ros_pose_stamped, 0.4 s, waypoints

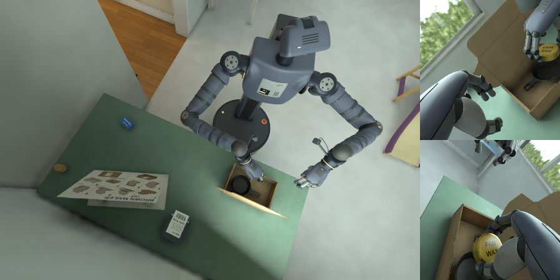R 535 11 946, 14 12 -98, 47 86 17, 49, tips 15 13 125, 24 76 126, 6 78 125, -10 43 56, -22 42 51. L 521 220 1021, 18 -11 -98, -85 49 -21, 39, tips 15 -20 124, 24 -74 125, 6 -74 125, -10 -41 66, -21 -40 59. Base. Camera 719 -230 1981, -29 -1 -96, -22 97 5
right_pose: {position: {x: 0.5347, y: 0.0114, z: 0.9456}, orientation: {x: 0.251, y: 0.963, z: 0.076, w: 0.055}}
right_gripper: {position: 0.0487}
right_thumb: {thumb_x: 0.0152, thumb_y: 0.0129, thumb_z: 0.1245}
right_index: {index_x: 0.0237, index_y: 0.0755, index_z: 0.1256}
right_middle: {middle_x: 0.0063, middle_y: 0.0778, middle_z: 0.1254}
right_ring: {ring_x: -0.0103, ring_y: 0.0429, ring_z: 0.0561}
right_little: {little_x: -0.0221, little_y: 0.0422, little_z: 0.0508}
left_pose: {position: {x: 0.5208, y: 0.2205, z: 1.0213}, orientation: {x: -0.498, y: 0.861, z: -0.092, w: 0.052}}
left_gripper: {position: 0.0389}
left_thumb: {thumb_x: 0.0149, thumb_y: -0.0199, thumb_z: 0.1243}
left_index: {index_x: 0.0237, index_y: -0.0735, index_z: 0.1253}
left_middle: {middle_x: 0.0058, middle_y: -0.0741, middle_z: 0.1249}
left_ring: {ring_x: -0.0103, ring_y: -0.0407, ring_z: 0.0659}
left_little: {little_x: -0.0212, little_y: -0.0396, little_z: 0.0590}
base: {forward: 0.0000, left: 0.0000, turn_left: 0.000}

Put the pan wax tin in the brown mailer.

right_pose: {position: {x: 0.5584, y: 0.0857, z: 0.9062}, orientation: {x: 0.205, y: 0.979, z: 0.007, w: 0.003}}
right_gripper: {position: 0.0338}
right_thumb: {thumb_x: 0.0166, thumb_y: 0.0438, thumb_z: 0.1176}
right_index: {index_x: 0.0219, index_y: 0.0614, index_z: 0.1228}
right_middle: {middle_x: 0.0063, middle_y: 0.0613, middle_z: 0.1209}
right_ring: {ring_x: -0.0104, ring_y: 0.0432, ring_z: 0.0560}
right_little: {little_x: -0.0218, little_y: 0.0422, little_z: 0.0507}
left_pose: {position: {x: 0.5213, y: 0.2212, z: 1.0207}, orientation: {x: -0.498, y: 0.861, z: -0.092, w: 0.051}}
left_gripper: {position: 0.0395}
left_thumb: {thumb_x: 0.0155, thumb_y: -0.0195, thumb_z: 0.1238}
left_index: {index_x: 0.0237, index_y: -0.0737, index_z: 0.1253}
left_middle: {middle_x: 0.0058, middle_y: -0.0740, middle_z: 0.1250}
left_ring: {ring_x: -0.0103, ring_y: -0.0407, ring_z: 0.0656}
left_little: {little_x: -0.0210, little_y: -0.0396, little_z: 0.0585}
base: {forward: 0.0001, left: 0.0000, turn_left: 0.000}
